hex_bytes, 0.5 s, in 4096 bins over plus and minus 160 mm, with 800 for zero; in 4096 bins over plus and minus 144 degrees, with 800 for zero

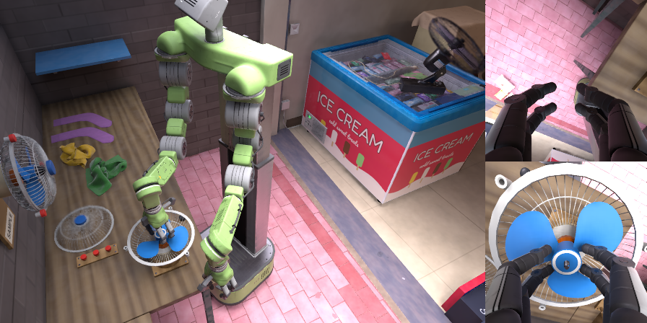R -313 1034 720, 0 100 0, 75 0 -66, 45, tips 18 -29 147, 18 32 146, -18 29 146, -18 -29 146. L -78 1072 528, 0 100 1, -78 -1 63, 30, tips 18 23 147, 18 -23 147, -18 -23 146, -18 23 147. Base. Camera 1196, 0 68 74, 100 0 0

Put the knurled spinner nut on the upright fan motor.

8067E97FD800800800AA0800800800800800800800800800800800800800800800800800800C2B800800800800800800800800800800800800800800800
